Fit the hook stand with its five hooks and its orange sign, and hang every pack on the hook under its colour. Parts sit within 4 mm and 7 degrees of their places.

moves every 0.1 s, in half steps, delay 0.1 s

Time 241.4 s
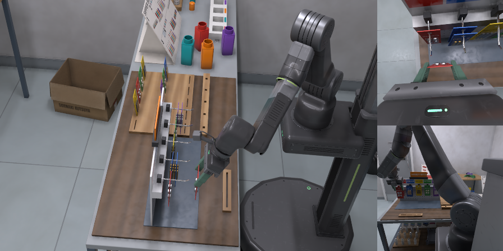C543 R520798506458591503505499600055e598692557

R462508488498500500500
R464508499498500500500
R460504504
R458502504
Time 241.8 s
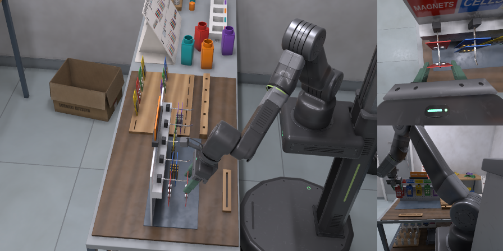C543 R511800505459591502504500600055e593696555

R463500503
R469500504
R481500502
R495502503500500500514
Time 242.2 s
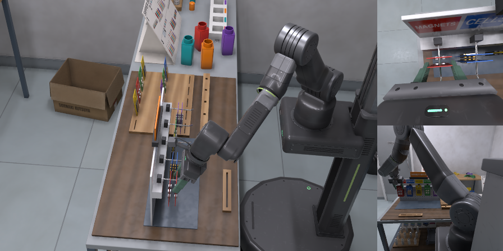C543 R504801505459591502504500600055e589699554

hold
hold
hold
hold
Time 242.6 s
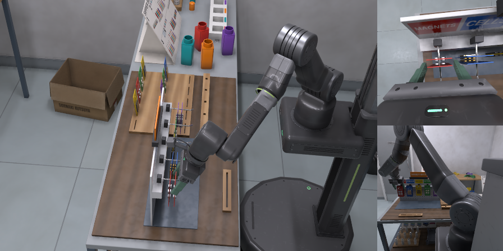C543 R504801505459591502504500600069e588699554

hold
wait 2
R510478500
R522454504
R526440522
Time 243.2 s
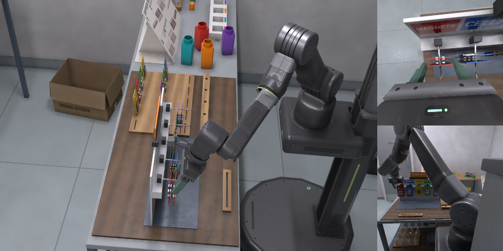C543 R506797505459591502504500600069e591696556

R524440544
R512458574500500498500
R501476598
R495486607499502496500
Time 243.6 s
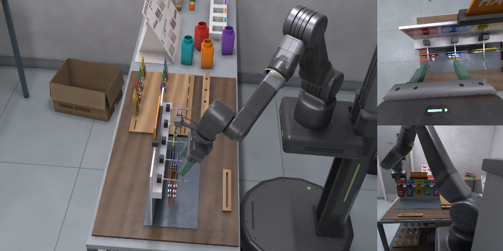C543 R509788520460592502504500600069e596687567

R495486607
R495486607501500496500
R497486607
R497488607500500498500
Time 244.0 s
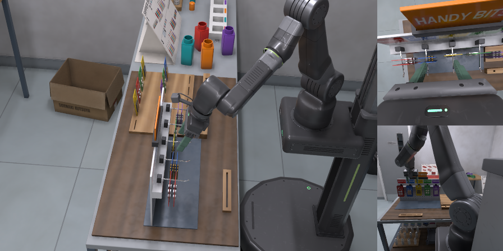C543 R508785543462593501505500600069e597681579

R497488607500502498500
R495488607501502496500
R494488609
R494490609500500498500
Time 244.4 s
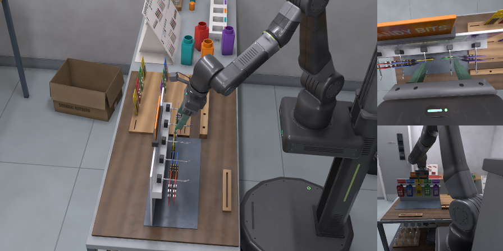C543 R506783566464593502505500600069e600677590

R494496609501500496500
R491502606
R491508606500502498500
R491512606500502498500
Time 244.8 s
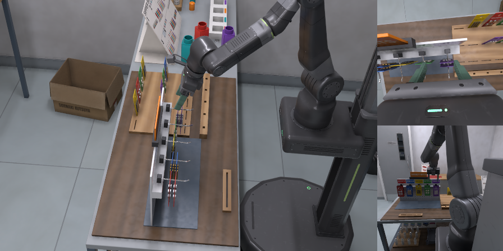C543 R504783590466594501505500600069e599675599

R487518605
R485524603500500498500
R486528601501500496500
R484534599
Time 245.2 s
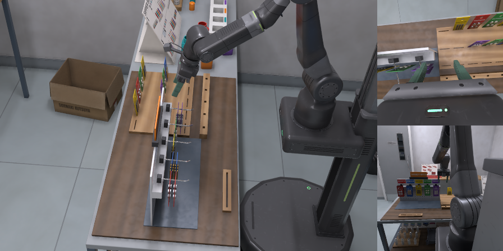C543 R501789612468595501505501600069e593677606

R485538597
R483544595500502498500
R481546594
R481548592
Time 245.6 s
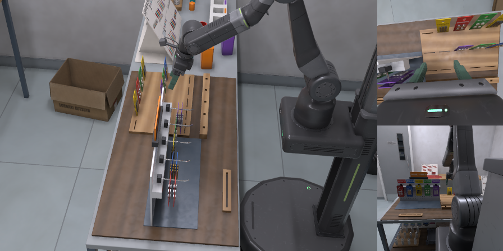C543 R497798633470595501506501600069e583682614

R482548588502500498500
R485540575
R488532559
R494520540
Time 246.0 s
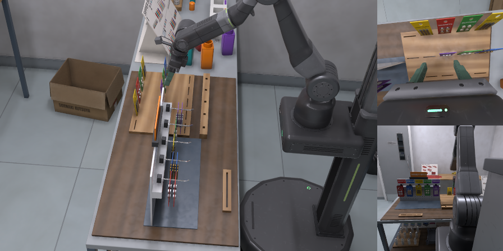C543 R493808650471596502506500600069e574689623

R497512524500500500500
R500506512
R501504506
hold
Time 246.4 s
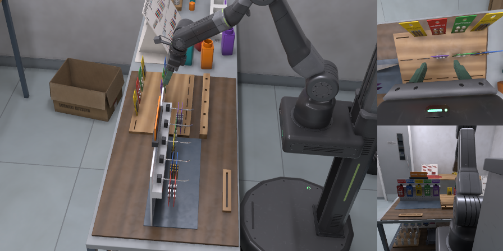C543 R493810654471596501506500600069e572690625

hold
hold
hold
R500498500
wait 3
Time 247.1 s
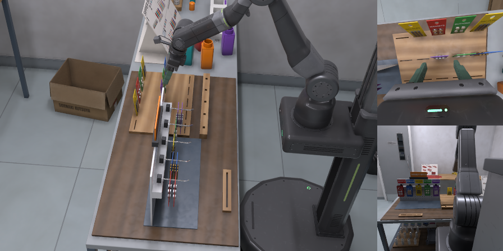C543 R492810654471596502506500600069e572690625

hold
R502498498
hold
R503498496
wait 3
R496518499
R490538500
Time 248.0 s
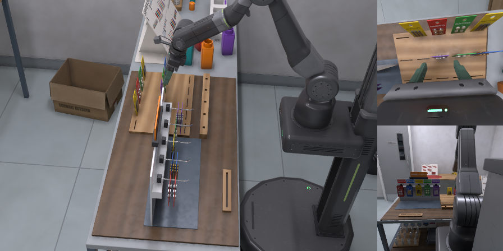C543 R492810653471596502506500600069e571691625

R484548499
R486548499
R490542500
R492534500
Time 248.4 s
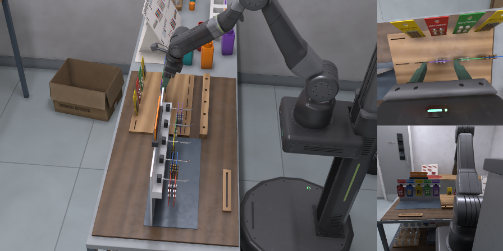C543 R489821653471596502506500600069e563698626

R496518499
hold
hold
R502498500500500500483
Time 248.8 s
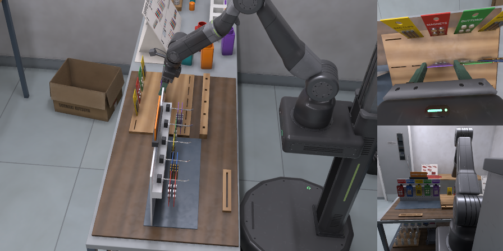C543 R488824654471596502506500600069e562699626

hold
hold
hold
hold
